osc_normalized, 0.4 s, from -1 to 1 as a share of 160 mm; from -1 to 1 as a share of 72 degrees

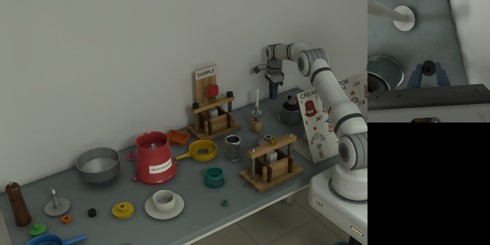R -195 -685 63, 0 0 -100, -33 -94 0, 27. Base. Camera 1116 695 1065, -43 -74 -52, -84 53 -6

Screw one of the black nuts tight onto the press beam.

[0.149, 0.218, 0.485, 0.000, 0.000, 0.101, 0.99, 0.000, 0.000, 0.000]
